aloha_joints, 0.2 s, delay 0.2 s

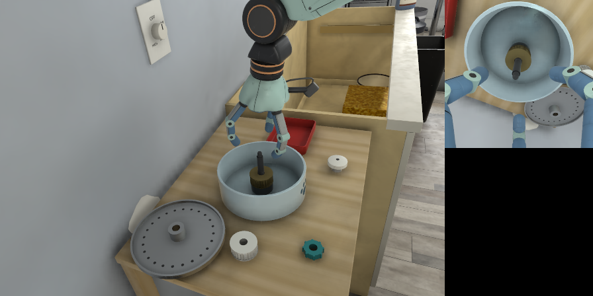R joints -1 5 100 1 56 -94, 464 10 993, 14 1 -99, -9 100 0, 84, tips 0 -50 146, 43 25 147, -43 25 146. Torso joints 166. Base. Camera 186 500 1373, 51 -65 -57, -83 -54 -13
[-0.016, 0.087, 1.748, 0.011, 0.974, -1.647, 0.59, 0.000, -0.050, 0.146, 0.043, 0.025, 0.147, -0.043, 0.025, 0.146, 0.166, 0.000, 0.000, 0.000]

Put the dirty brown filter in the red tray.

[-0.008, 0.204, 1.609, 0.008, 1.131, -1.610, 0.59, 0.000, -0.050, 0.146, 0.044, 0.025, 0.146, -0.044, 0.025, 0.147, 0.166, 0.000, 0.000, 0.000]
